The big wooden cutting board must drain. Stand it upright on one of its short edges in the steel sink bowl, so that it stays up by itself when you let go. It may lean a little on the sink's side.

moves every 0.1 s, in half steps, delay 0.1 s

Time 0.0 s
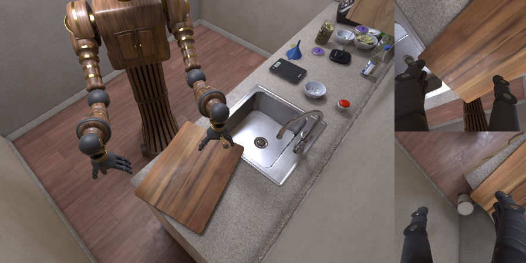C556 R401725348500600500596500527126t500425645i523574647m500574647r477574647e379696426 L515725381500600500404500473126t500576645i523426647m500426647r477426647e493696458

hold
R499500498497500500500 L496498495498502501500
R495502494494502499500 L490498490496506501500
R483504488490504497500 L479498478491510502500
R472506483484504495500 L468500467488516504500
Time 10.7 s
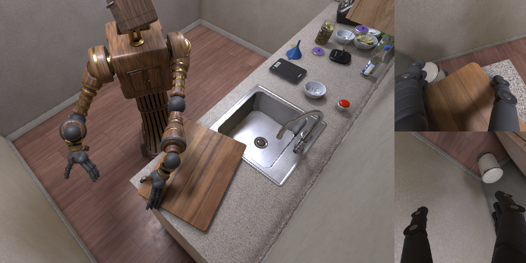C556 R347763360498581442600500496126t500425645i523574647m500574647r477574647e313768451 L433767338443573462454510588126t500576645i523426647m500426647r477426646e467730445

L575510486508474497500
L575510483506474498500r500502501
L575510483504476499500
L577510482501476502500t500498501
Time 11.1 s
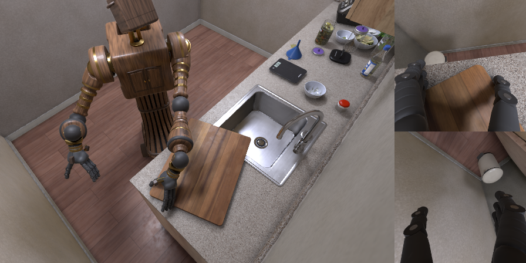C556 R347763360498581442600500496126t500425645i523574647m500574647r477574647e314768451 L448767334453577456440509580126t500577644i523426647m500426647r477426647e472731445

L578512481501476504500
L578512481499476506500
L578510481496478505500t500497501
L575512483495478506500t500496502
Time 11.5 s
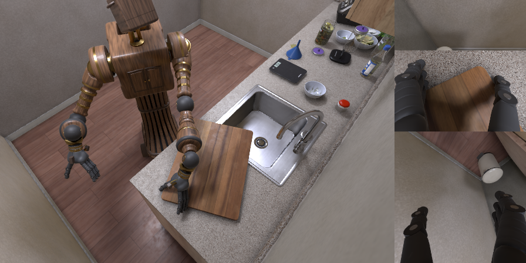C556 R347763360498581442600500496126t500425645i523574647m500574647r477574647e313768451 L463767330459575448429509570126t500577644i523426647m500426647r477426647e478730445

L576512485495478506500
L578512487495478506500
L579512488493478508500t500496502
L583512490495478506500t500494502
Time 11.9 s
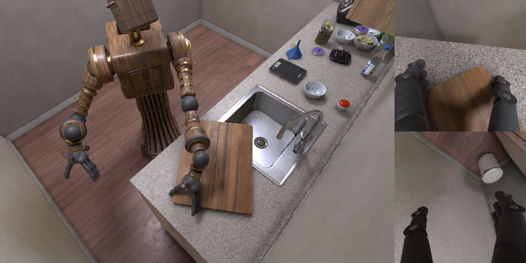C556 R347763360498581442600500496126t500425645i523574647m500574647r477574647e313768451 L479767326465570437418510557126t500579644i523426647m500426647r477428647e486732447

L587514492496476505500
L588514497498476504500t500493503r500499500
L586514501498478504500t500493503
L585514503501478504500t500493503r500499499
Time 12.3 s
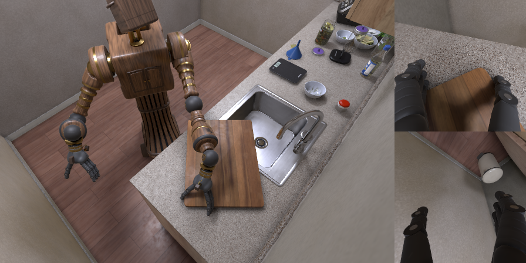C556 R347763360498581442600500496126t500425645i523574647m500574647r477574647e313768451 L494767325473567431412511546126t500577644i523426647m500426647r477426647e490733448

L579514505502478503500
L584516509504478502500
L584514512504478502500
L585514516506476501500t500493503
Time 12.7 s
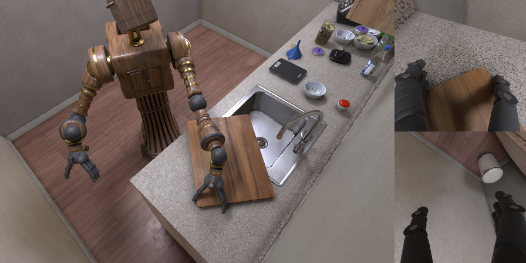C556 R347763360498581442600500496126t500425645i523574647m500574647r477574647e313768451 L509767325482567428406510533126t500576645i523426647m500426647r477427647e495732449

L582514519506476501500
L580514523508478501500
L576514525508478501500
L572514526508478501500
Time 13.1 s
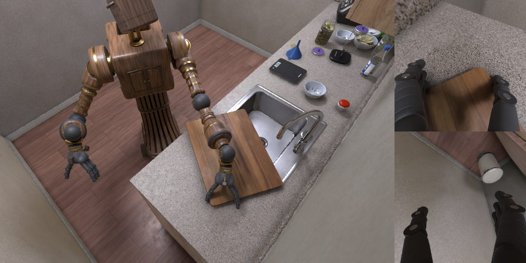C556 R347763360498581442600500496126t500425645i523574647m500574647r477574647e313768451 L524767328492570429402509520126t500575645i523426647m500426647r477426646e500731450

L561514524508482501500
L546514521508486501500t500495502
L530512517506490501500r500501501
L517512510
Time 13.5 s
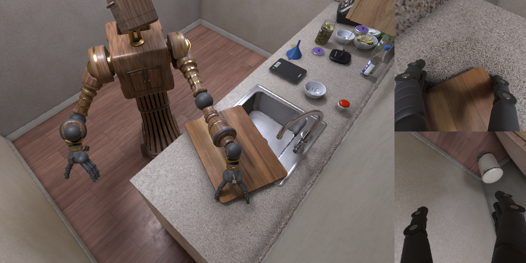C556 R347763360498581442600500496126t500425645i523574647m500574647r477574647e313768451 L535767332500574432401509510126t500575645i523426647m500426647r477425646e504730451

hold
L506512505t500496502
L505512504501498502500r500504501
Lt500497501r500504502
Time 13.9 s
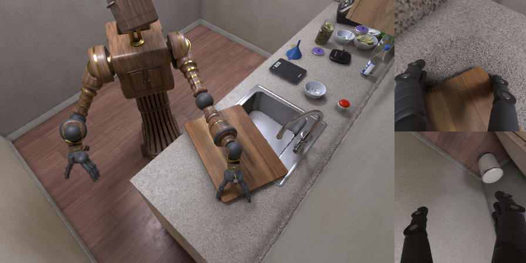C556 R347763360498581442600500496126t500425645i523574647m500574647r477574647e314768451 L536767333500574433401509509126t500574646i523426647m500426647r477424646e505731452

Lt500497501r500505502
Lt500498501
L506512508504498502500r500506502
L512512516508496501500
L520510530514496502500t500498500r500506502
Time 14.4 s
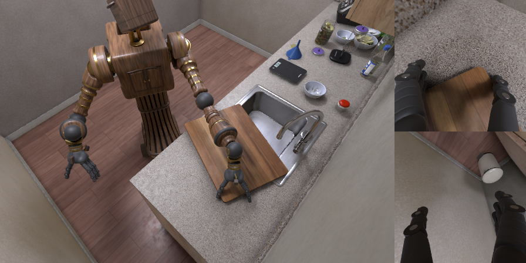C556 R347763360498581442600500496126t500425645i523574647m500574647r477574647e314768451 L536767333501575434401509509126t500575645i523426647m500426647r477425646e505730452

L527508545520494503500
L532508556525492504500r500505502
L538508564531492504500t500498501
L539506568530490503500
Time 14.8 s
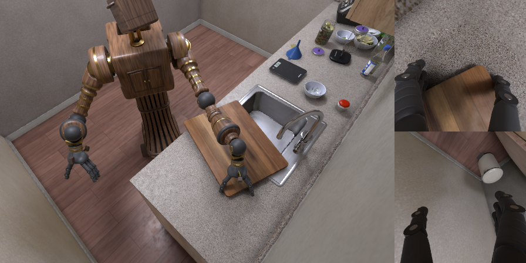C556 R347763360498581442600500496126t500425645i523574647m500574647r477574647e314768451 L542768344502586449400506505126t500576644i523426647m500426647r477425646e508728452

L537506570527490502500r500505503
L537504570522490503500
L537504570517488502500
L536504571514488502500t500495502r500506502
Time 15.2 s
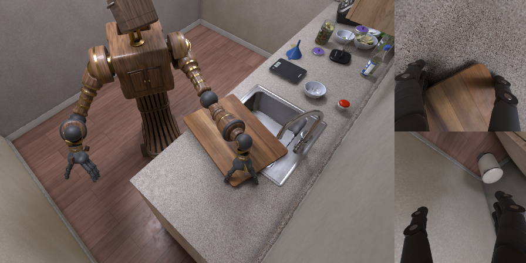C556 R348763360498581442600500496126t500425645i523574647m500574647r477574647e314768451 L549768355504592462400504500126t500577644i523426647m500426647r477425647e511730454

L536504571510488503500r500507502
L536502571507486502500t500494503
L536502571506484501500
L536502571506484501500
